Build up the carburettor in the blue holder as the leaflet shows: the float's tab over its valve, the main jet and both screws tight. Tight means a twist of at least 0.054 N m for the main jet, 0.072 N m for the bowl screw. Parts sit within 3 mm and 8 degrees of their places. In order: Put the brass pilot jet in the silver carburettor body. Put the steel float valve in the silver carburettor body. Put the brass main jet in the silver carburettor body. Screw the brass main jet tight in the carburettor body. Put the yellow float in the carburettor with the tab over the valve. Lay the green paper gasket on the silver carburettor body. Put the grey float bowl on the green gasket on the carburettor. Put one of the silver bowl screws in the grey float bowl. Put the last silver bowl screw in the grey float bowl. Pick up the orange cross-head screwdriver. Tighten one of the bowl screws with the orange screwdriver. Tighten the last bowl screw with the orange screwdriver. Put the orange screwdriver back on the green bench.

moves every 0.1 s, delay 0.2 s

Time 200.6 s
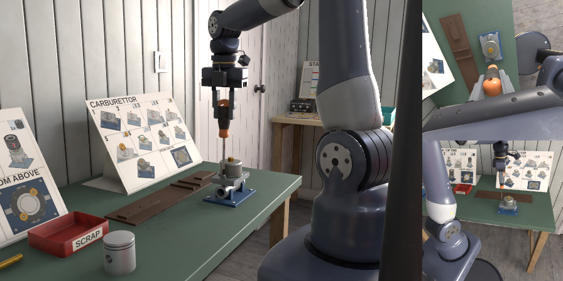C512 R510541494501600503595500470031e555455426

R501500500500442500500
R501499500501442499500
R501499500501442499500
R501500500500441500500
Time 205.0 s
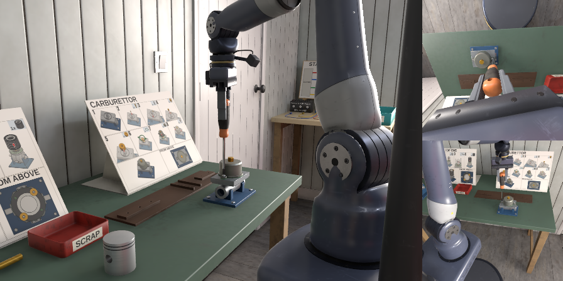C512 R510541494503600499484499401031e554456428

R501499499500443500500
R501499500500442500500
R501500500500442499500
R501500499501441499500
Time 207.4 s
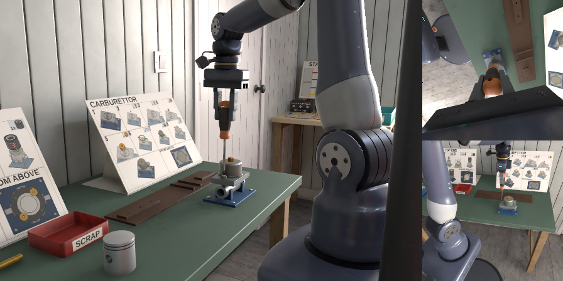C512 R510542494498600498413500550031e555456428

R501502499500550501500
R500502499500552500500
R500502500499554500500
R500502500499554501500
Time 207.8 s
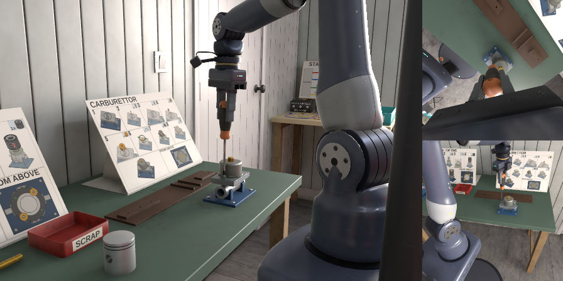C512 R510542494497600500455499590031e555455427

R501502499500553501500
R500502499500554501500
R500502500499554501500
R500502500499554501500
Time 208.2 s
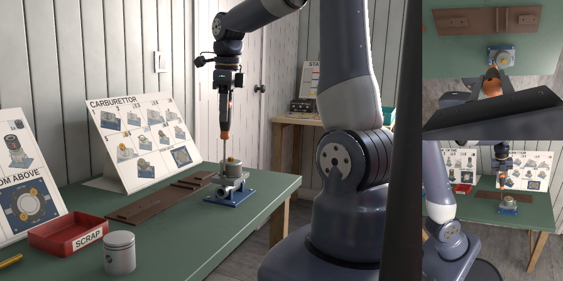C512 R510542494498600501524499597031e556455426

R500502500499554501500
R499502500500554501500
R499502500500554500500
R499502500500553501500
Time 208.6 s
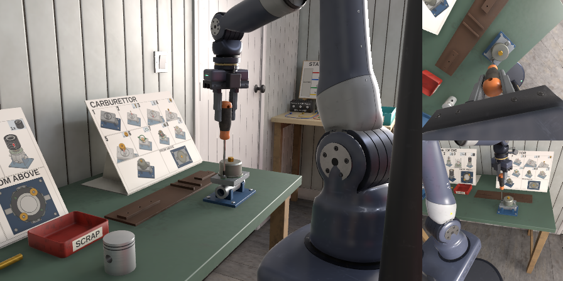C512 R510542494499600503591500541031e556455426

R500502500500552501500
R500501501500547501500
R500499501500528501500
R501496500500508501500
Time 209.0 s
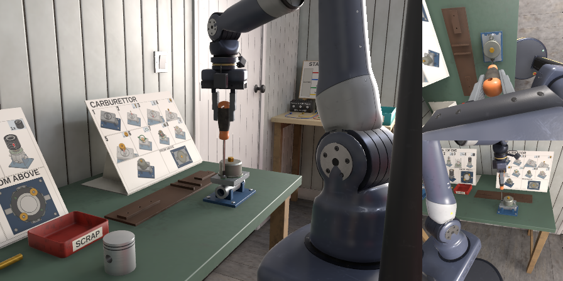C512 R510542494502600503594499465031e555455426

R501495500500487501500
R501497500500469500500
R501500500501456499500
R501500499501449500500
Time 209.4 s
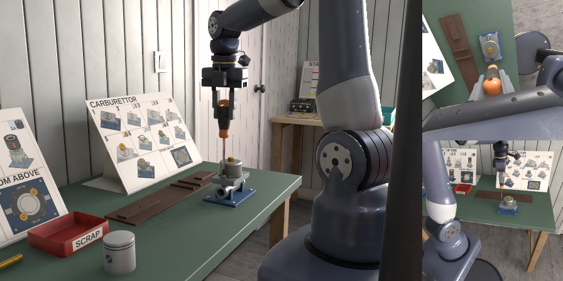C512 R510541494501600502594500465031e555455426

R501499499500447500500
R501499500500446499500
R500500500500446499500
R501500500500446500500
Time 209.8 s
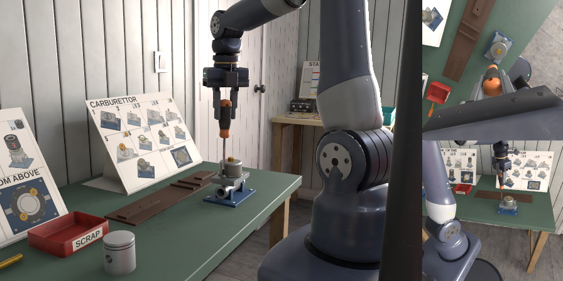C512 R510541494499600503595500531031e556455425

R501500500500446500500
R501499500501446500500
R501499501501446500500
R501499501501446499500
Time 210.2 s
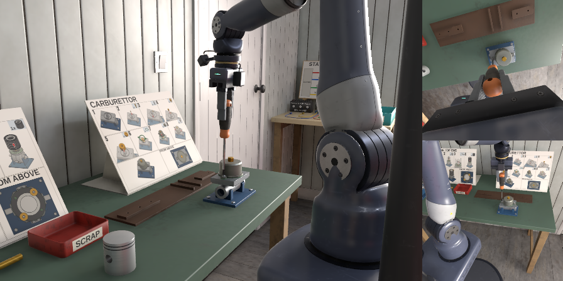C512 R510542494497600501532500595031e556455426

R501500500500446499500
R500500500500446500500
R500499501501448500500
R500500500501454500500
